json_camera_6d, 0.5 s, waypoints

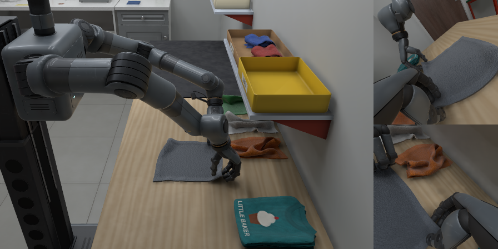R 115 168 1184, -32 82 47, 91 14 39, 23, tips 17 27 124, 25 67 124, 6 67 125, -14 67 121. L 98 61 1377, -1 92 40, -2 -40 92, 23, tips 17 -27 124, 25 -66 125, 6 -66 124, -14 -66 121. Base. Camera 782, 0 -86 -51
{"right": {"position": [0.115, 0.168, 1.184], "rotation": [-0.253, -0.556, 0.792, 0.911, 0.138, 0.388], "gripper": 0.023, "thumb": [0.017, 0.027, 0.124], "index": [0.025, 0.067, 0.124], "middle": [0.006, 0.067, 0.125], "ring": [-0.014, 0.067, 0.121]}, "left": {"position": [0.098, 0.061, 1.377], "rotation": [-1.000, 0.001, -0.017, -0.016, -0.396, 0.918], "gripper": 0.023, "thumb": [0.017, -0.027, 0.124], "index": [0.025, -0.066, 0.125], "middle": [0.006, -0.066, 0.124], "ring": [-0.014, -0.066, 0.121]}, "base": [0.000, 0.000, 0.000]}

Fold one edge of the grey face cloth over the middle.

{"right": {"position": [0.110, 0.145, 1.159], "rotation": [-0.293, -0.519, 0.803, 0.941, -0.009, 0.338], "gripper": 0.029, "thumb": [0.017, 0.024, 0.124], "index": [0.025, 0.069, 0.124], "middle": [0.006, 0.070, 0.125], "ring": [-0.014, 0.070, 0.121]}, "left": {"position": [0.087, 0.025, 1.373], "rotation": [-0.990, 0.063, -0.123, -0.138, -0.439, 0.888], "gripper": 0.029, "thumb": [0.017, -0.024, 0.124], "index": [0.025, -0.070, 0.125], "middle": [0.006, -0.070, 0.124], "ring": [-0.014, -0.070, 0.121]}, "base": [0.000, 0.000, 0.000]}
